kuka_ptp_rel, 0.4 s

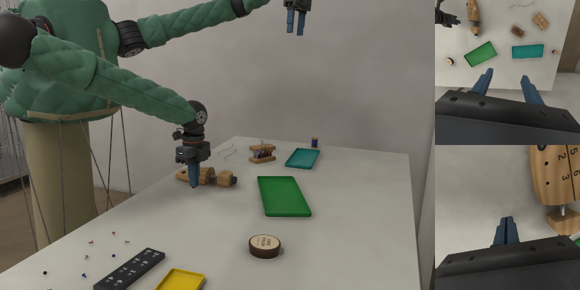R joints 92 31 -116 108 -97 65 -102, 694 -56 40, 1 1 -100, 0 100 1, 3. L joints 120 56 -105 93 112 -93 33, 799 377 492, 1 -12 -99, 7 99 -12, 60. Torso joints 717. Camera 1408 -907 459, -57 78 -26, 81 59 0

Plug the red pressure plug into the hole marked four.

R: PTP_REL {A1 0.10, A2 3.70, A3 4.27, A4 1.84, A5 5.05, A6 -5.98, A7 0.77}
R: GRIP(0.4)
L: PTP_REL {A1 -9.40, A2 5.69, A3 4.17, A4 5.16, A5 10.29, A6 15.87, A7 -13.89}
L: GRIP(18.3)
SET_torso({t1 -4.5})
